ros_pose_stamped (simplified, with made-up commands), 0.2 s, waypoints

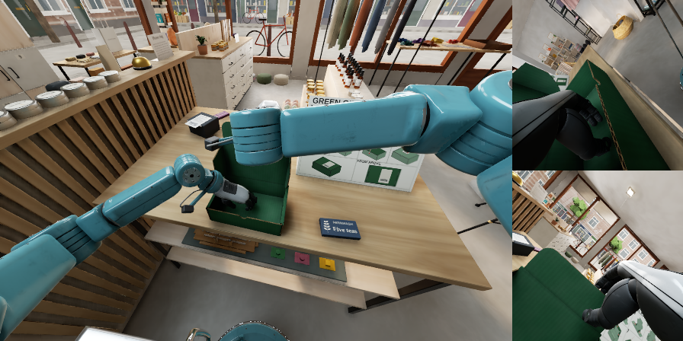R 543 32 1082, 49 -5 -87, 86 -9 49, 33, tips 15 22 124, 21 71 125, 4 71 125. L 473 110 837, 21 -1 -98, -7 100 -3, 33, tips 14 -26 123, 20 -72 124, 4 -74 125. Base. Head 8 45. Camera 162 11 1327, 70 10 -70, 14 -99 0
right_pose: {position: {x: 0.5426, y: 0.0317, z: 1.0816}, orientation: {x: 0.717, y: 0.648, z: 0.171, w: 0.191}}
right_gripper: {position: 0.0333}
right_thumb: {thumb_x: 0.0152, thumb_y: 0.0224, thumb_z: 0.1244}
right_index: {index_x: 0.0212, index_y: 0.0706, index_z: 0.1253}
right_middle: {middle_x: 0.0039, middle_y: 0.0707, middle_z: 0.1254}
left_pose: {position: {x: 0.4730, y: 0.1097, z: 0.8372}, orientation: {x: -0.037, y: 0.994, z: -0.011, w: 0.106}}
left_gripper: {position: 0.0328}
left_thumb: {thumb_x: 0.0144, thumb_y: -0.0256, thumb_z: 0.1228}
left_index: {index_x: 0.0204, index_y: -0.0724, index_z: 0.1242}
left_middle: {middle_x: 0.0040, middle_y: -0.0745, middle_z: 0.1252}
base: {forward: 0.0000, left: 0.0000, turn_left: 0.000}
head: {pan: 0.139, tilt: 0.784}

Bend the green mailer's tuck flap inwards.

right_pose: {position: {x: 0.5452, y: 0.0327, z: 1.0803}, orientation: {x: 0.718, y: 0.648, z: 0.170, w: 0.190}}
right_gripper: {position: 0.0332}
right_thumb: {thumb_x: 0.0153, thumb_y: 0.0225, thumb_z: 0.1244}
right_index: {index_x: 0.0211, index_y: 0.0713, index_z: 0.1255}
right_middle: {middle_x: 0.0039, middle_y: 0.0709, middle_z: 0.1255}
left_pose: {position: {x: 0.4730, y: 0.1152, z: 0.8232}, orientation: {x: -0.038, y: 0.994, z: 0.003, w: 0.101}}
left_gripper: {position: 0.0395}
left_thumb: {thumb_x: 0.0157, thumb_y: -0.0203, thumb_z: 0.1238}
left_index: {index_x: 0.0214, index_y: -0.0734, index_z: 0.1251}
left_middle: {middle_x: 0.0040, middle_y: -0.0739, middle_z: 0.1253}
base: {forward: 0.0000, left: -0.0001, turn_left: 0.000}
